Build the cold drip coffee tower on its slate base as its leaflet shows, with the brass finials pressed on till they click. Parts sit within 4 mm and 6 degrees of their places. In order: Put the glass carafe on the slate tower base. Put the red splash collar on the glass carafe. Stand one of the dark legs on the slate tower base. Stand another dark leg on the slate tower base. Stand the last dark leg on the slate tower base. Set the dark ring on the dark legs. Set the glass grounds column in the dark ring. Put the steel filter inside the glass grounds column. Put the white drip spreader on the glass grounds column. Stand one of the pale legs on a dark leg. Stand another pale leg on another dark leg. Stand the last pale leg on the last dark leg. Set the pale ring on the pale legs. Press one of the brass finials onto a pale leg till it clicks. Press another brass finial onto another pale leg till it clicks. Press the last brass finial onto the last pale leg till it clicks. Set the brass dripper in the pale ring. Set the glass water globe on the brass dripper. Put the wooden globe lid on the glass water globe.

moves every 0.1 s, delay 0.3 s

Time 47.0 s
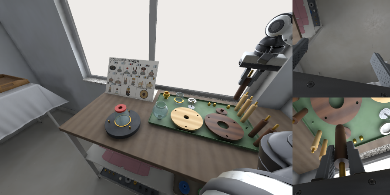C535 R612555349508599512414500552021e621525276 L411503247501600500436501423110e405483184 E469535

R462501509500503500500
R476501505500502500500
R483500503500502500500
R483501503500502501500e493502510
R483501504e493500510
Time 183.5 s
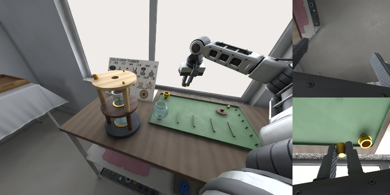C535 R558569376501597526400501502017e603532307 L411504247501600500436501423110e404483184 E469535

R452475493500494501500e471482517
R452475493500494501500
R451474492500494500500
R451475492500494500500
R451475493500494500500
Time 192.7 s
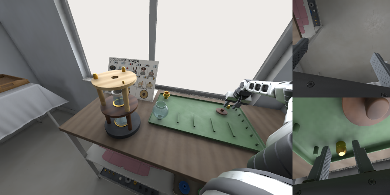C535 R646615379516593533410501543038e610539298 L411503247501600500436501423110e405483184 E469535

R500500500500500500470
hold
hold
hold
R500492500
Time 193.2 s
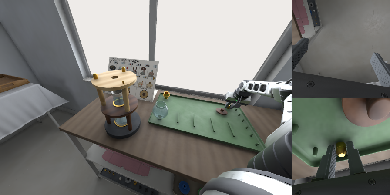C535 R646615380516593533410501543017e609539300 L411503247501600500436501423110e405483184 E469535

R500478500
R491469497500499500500
R476467493500496500500
R464469490500494500500
R457472487500493500500
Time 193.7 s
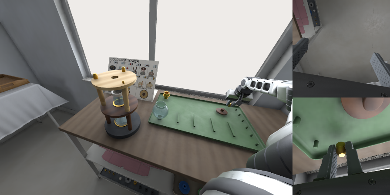C535 R646609380516593533410501543016e611539298 L411503247501600500436501423110e405483184 E469535

R454476486500493500500
R453478486499493500500
R452480486499493501500
R451480486499492501500
R451479486499492501500
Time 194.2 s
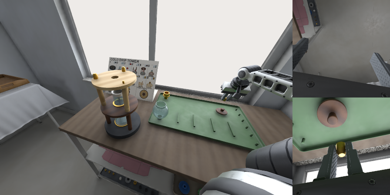C534 R625593374513593535405501532016e619541283 L411503247501600500436501423110e405483184 E469535

R452479486499493500500
R452480486499493500500
R451480486499492501500
R451480486499492501500
R451480486499493501500
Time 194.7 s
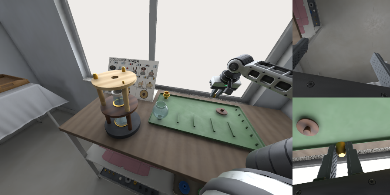C535 R599581366509593536402501520016e620540279 L411503247501600500436501423110e405483184 E469535

R451479485499493500500
R452479486500493500500
R453479486500493501500
R453479486499493501500
R453479486499493500500
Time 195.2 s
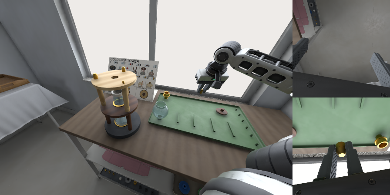C535 R573570359503593537400501506016e618538286 L411503247501600500436501423110e405483184 E469535

R452478486500493500500
R453478486500493500500e477484527
R453479486500493500500e474479527
R453478487500493500500
R453479486500492501500
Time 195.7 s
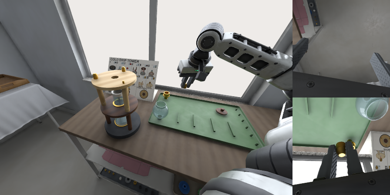C535 R547558351498593537400501493016e610533299 L411503247501600500436501423110e405483184 E469535

R453479486500493501500
R453478486500493500500
R453478487500493500500
R453478486500493500500
R453479486500493501500e460477511
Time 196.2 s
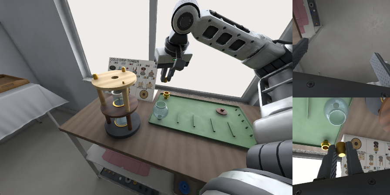C535 R521546343493593536402501480016e594523313 L411504247501600500436501423110e404483184 E469535

R453479486500493501500e460477507
R457485487500493500500e462482505
R461496488500494500500
R468504491500496501500
R477506494500497501500
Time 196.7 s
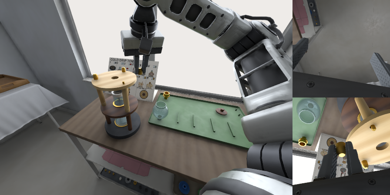C534 R496535336489593535405501468016e571511321 L411504247501600500436501423110e404483184 E469535

R486505496
R495503498500499500500
hold
hold
hold
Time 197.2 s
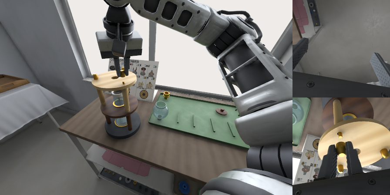C535 R483536332486593534408500462016e558508323 L411504247501600500436501423110e404483184 E469535

R500504500
R500509500500500501500
R500509500
R500507500
R500506500
R500506500
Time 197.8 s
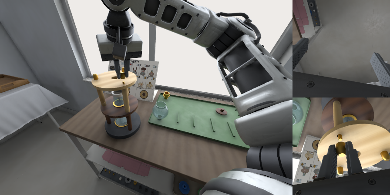C534 R483538332486593534408500462016e558509323 L411504247501600500436501423110e404483184 E469535

R500504500
R500503500
hold
hold
hold
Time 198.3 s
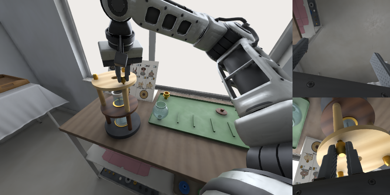C535 R483542332486593534408500462016e559511324 L411504247501600500436501423110e404483184 E469535

R500501500
R500504500
R500505500
R500505500
R500507500
R500509500
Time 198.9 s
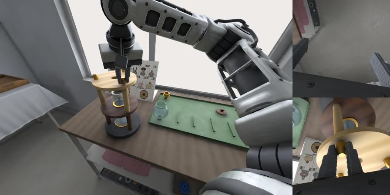C535 R483543332486593534408500462016e559512324 L411504247501600500436501423110e404483184 E469535

R500511500
R500512501499500499500
R500512501
hold
hold
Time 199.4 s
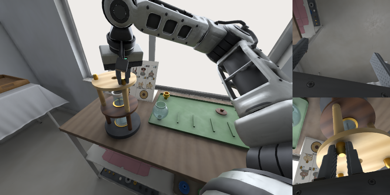C534 R483544332485592536408499462017e559512325 L411504247501600500436501423110e404483184 E469535

R500507501
R500502501498500498517
R500501500
hold
hold
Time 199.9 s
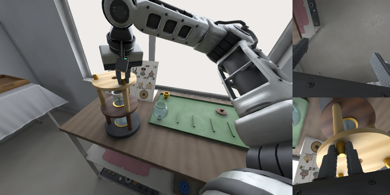C534 R483544332485592535408500462022e560512325 L411504247501600500436501423110e404483184 E469535

R500498500
R500488501
R502478503e500488495
R512475513
R524480526500499500500
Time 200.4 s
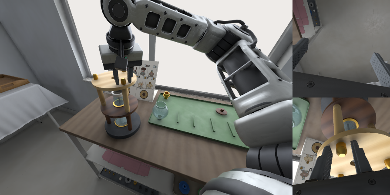C535 R483543332486593534408500462034e559512324 L411504247501600500436501423110e404483184 E469535

R533492535
R536504538500499500531
R535512538
R534517537e529514495
R533524536500499500500
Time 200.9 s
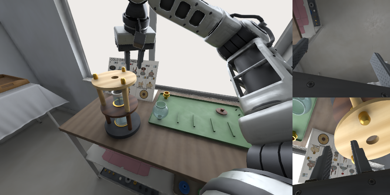C535 R494534344485593534408500461034e566510322 L411504247501600500436501423110e405483184 E469535

R531529534
R529534531
R527536529501499499500
R526537528
R526538529
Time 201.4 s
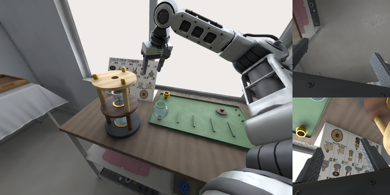C535 R512547363485593533409500459065e581520320 L411504247501600500436501423110e404483184 E469535

R527538529500500500500
R527537528500499500500
R526537529
R526537529500499500500
R527537528e501506499
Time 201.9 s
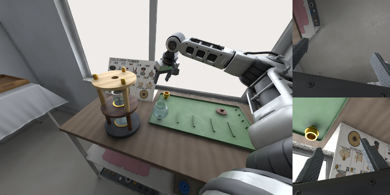C535 R526567379485593533409500458065e590530317 L411504247501600500436501423110e404483184 E469535

R526537528
R523533526501499500500
R521530523
R517523518
R512517513
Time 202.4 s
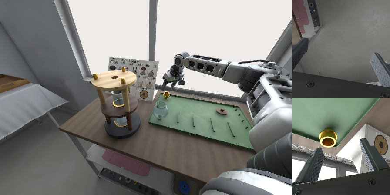C534 R541587395484593533410500456065e591535317 L411504247501600500436501423110e405483184 E469535

R506509507
hold
hold
hold
R495509510
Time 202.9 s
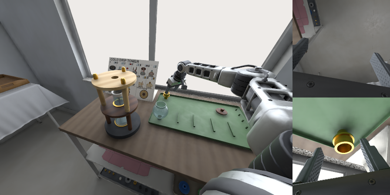C535 R548597402484593533410501456065e588539319 L411504247501600500436501423110e405483184 E469535

R490518519
R489522518
R492519513500500500500
R496514507
R498509504
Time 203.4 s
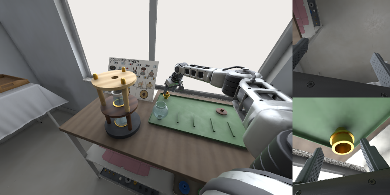C535 R545602407484593533410501456065e582540322 L411504247501600500436501423110e405483184 E469535

hold
R499501500
R500500500
R501500500500500500465
hold
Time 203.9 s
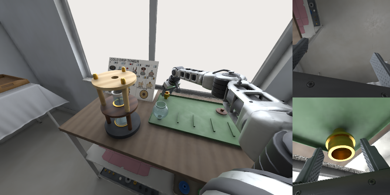C535 R543607410484593533410500456065e575544324 L411504247501600500436501423110e405483184 E469535

R500500500
hold
R500498500
R500486500
R498471499
R490459492
R483455485e513479497
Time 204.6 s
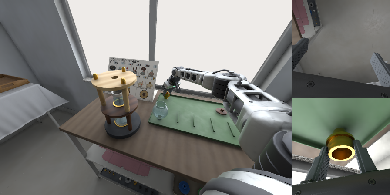C535 R543607410484593533410500455042e575544324 L411504247501600500436501423110e405483184 E469535

R477455479e510479497
R473458476e507482497
R471460475
R472460475
R472460475
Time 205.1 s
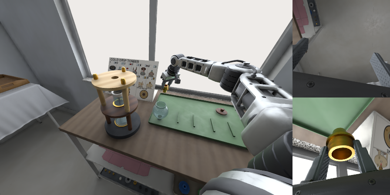C535 R537587404484593533410501456042e580535323 L411504247501600500436501423110e404483184 E469535

R471460475
R471460475
R471460475e488482502
R471460475e485479502
R471460475
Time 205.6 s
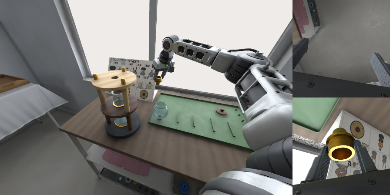C535 R521565391484593533410501456042e580528322 L411504247501600500436501423110e404483184 E469535

R471460475
R472460475
R471461474
R470462474
R468466472e473477496
